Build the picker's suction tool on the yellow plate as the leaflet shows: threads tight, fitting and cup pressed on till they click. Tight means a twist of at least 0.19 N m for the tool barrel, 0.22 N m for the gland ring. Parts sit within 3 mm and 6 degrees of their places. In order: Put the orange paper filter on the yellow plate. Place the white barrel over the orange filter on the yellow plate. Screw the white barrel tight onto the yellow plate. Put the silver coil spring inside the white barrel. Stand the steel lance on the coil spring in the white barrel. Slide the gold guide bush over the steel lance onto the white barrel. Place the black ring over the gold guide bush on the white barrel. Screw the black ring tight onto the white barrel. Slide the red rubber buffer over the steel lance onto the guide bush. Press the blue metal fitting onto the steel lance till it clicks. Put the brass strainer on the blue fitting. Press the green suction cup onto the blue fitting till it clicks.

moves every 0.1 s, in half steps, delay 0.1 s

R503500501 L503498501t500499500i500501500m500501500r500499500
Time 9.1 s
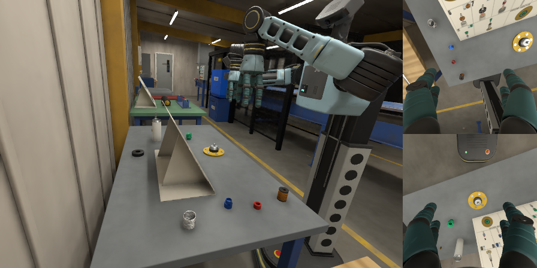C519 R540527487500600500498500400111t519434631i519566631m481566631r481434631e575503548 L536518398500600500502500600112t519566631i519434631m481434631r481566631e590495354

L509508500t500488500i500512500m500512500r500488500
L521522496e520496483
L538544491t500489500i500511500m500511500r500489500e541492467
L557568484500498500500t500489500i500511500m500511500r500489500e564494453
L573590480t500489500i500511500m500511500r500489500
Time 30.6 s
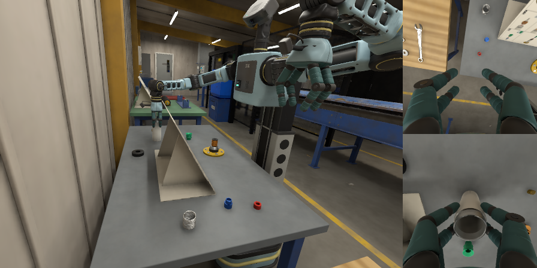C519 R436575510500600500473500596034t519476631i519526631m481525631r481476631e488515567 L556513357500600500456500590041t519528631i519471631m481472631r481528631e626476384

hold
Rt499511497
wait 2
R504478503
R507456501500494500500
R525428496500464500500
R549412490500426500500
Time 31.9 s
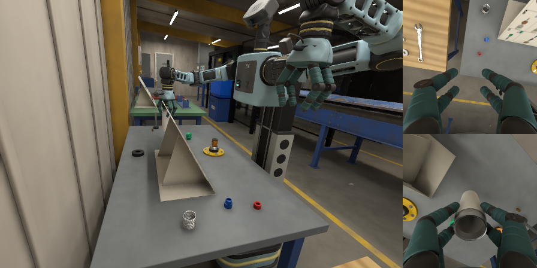C519 R458556504499600499409499542033t519476631i519525631m481525631r481477631e489509574 L556513357500600500456500590041t519528631i519471631m481472631r481528631e626476384

R649462449501354497500
R649466445501354497500
R648470443501354497500
R647472441501354497500
R647474441499356498500e471480427
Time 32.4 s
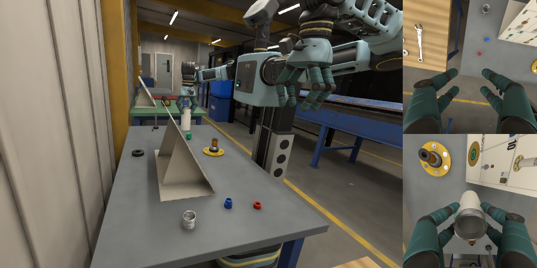C519 R486549492499600499415499447033t519476631i519526631m481525631r481477631e486508568 L556513357500600500456500590041t519528631i519471631m481472631r481528631e626476383

R649478440499356498500e471474409
R649482440500356500500e470462396
R642496444500360500500e477462388
R630512450500366500500
R595532466500388500500
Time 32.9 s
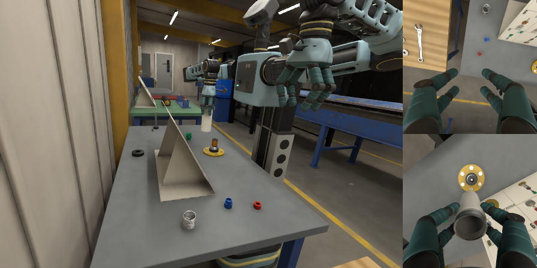C519 R514547480499600499495499400033t519476631i519526631m481525631r481477631e480502548 L556513356500600500456500590041t519528631i519471631m481472631r481528631e626476383

R558542481499414498500 L502498504
R529536494499446498500
hold
hold
hold
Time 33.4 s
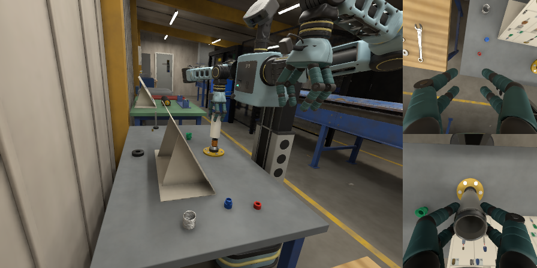C519 R521553477500600499533499406033t519476631i519526631m481525631r481477631e480503542 L556513357500600500456500590041t519528631i519471631m481472631r481528631e626476384

R503500501
hold
R501500502
R501510502
R501522502
R503536501
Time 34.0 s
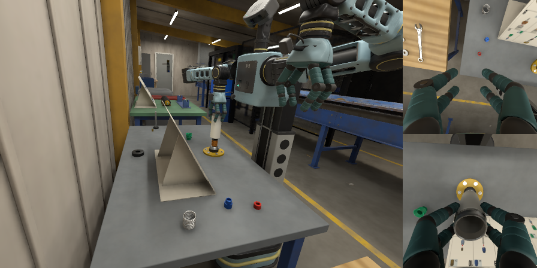C519 R521554477500600499533499406033t519476631i519526631m481525631r481477631e480504542 L556513356500600500456500590041t519528631i519471631m481472631r481528631e626476384

R503548501
R501548502
R502542504
R502526504
hold
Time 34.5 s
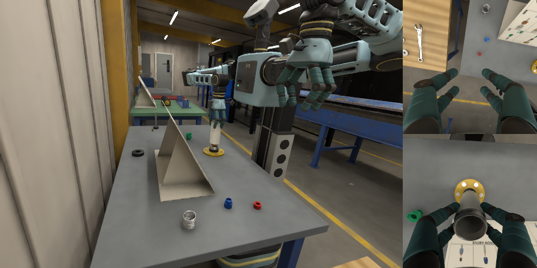C519 R521563477500600499533499406033t519476631i519526631m481525631r481477631e481508543 L556513356500600500456500590041t519528631i519471631m481472631r481528631e626477384

hold
hold
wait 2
R501504502
R501508502t499515496i501475491m501476491r501522492
R501510502
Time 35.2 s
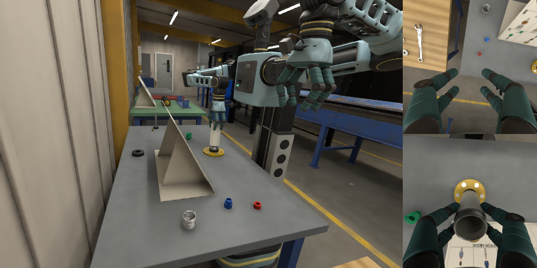C519 R521564477500600499533499406033t519476631i519526631m481525631r481477631e481508543 L556513356500600500456500590041t519528631i519471631m481472631r481528631e626476384

R501512502
R501512502
R501512502
R501512502
R502512504
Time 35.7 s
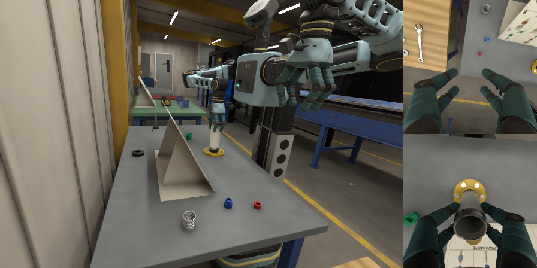C519 R521567477500600499533499406033t519476631i519525631m481525631r481477631e482509543 L556513356500600500456500590041t519528631i519471631m481472631r481528631e626476384

hold
Ri501475491m501476491r501522492
R502498504i501475491m501476491r501522492
Ri501475491m501476491r501522492
Ri501475491m501476491r501522492
Ri501475491m501476491r501522492
Ri501475491m501476491r501522492
Ri501475491m501476491r501522492
R502498504498510501500i501475491m501476491r501522492
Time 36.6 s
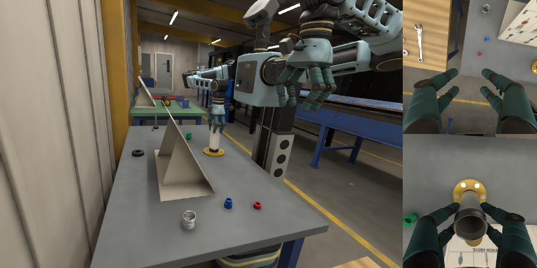C519 R521568477500600499533499406033t519476631i519526631m481525631r481477631e482510543 L556513356500600500456500590041t519528631i519471631m481472631r481528631e626477384

R502498504500550500500i501475491m501476491r501522492
R501498502500592500500i501475491m501476491r501522492
R503500501502626499500i501475491m501476491r501522492
R503500501500640500500i501475491m501476491r501522492
R502500499500646500500i501475491m501476491r501522492e513540502
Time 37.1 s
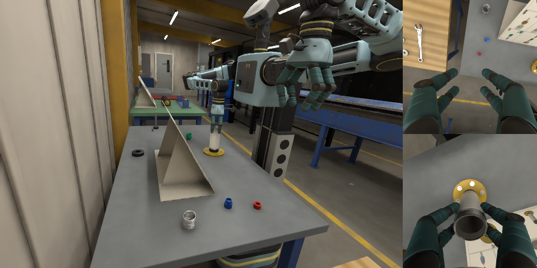C519 R521568477500600500476500403033t519476631i519525631m481525631r481477631e483513543 L556513357500600500456500590041t519528631i519471631m481472631r481528631e626476384

R502500499500648500500i501475491m501476491r501522492
R500500500499650498500i501475491m501476491r501522492
R500500500500650500500i501476491m501476491r501522492
R500500500500650500500i501476491m501476491r501522492
R500500500500650500500i502476491m502476491r502522492e508520503
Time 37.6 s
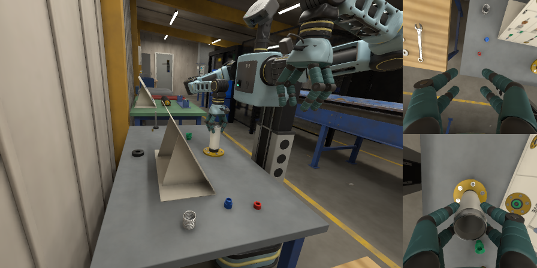C519 R521568477500600500405500469033t519475631i519525631m481524631r481477631e486521544 L556513357500600500456500590041t519528631i519471631m481472631r481528631e626476383

R500500500498650501500i502476491m502476491r502523491
R500500500498650501500i502476491m502476491r502523491e500500500
R500500500499650503500i502476491m502476491r502523491
R500500500501650502500i502476491m502476491r502523491e495492498
R500500500500650500500i502476491m502476491r502522491
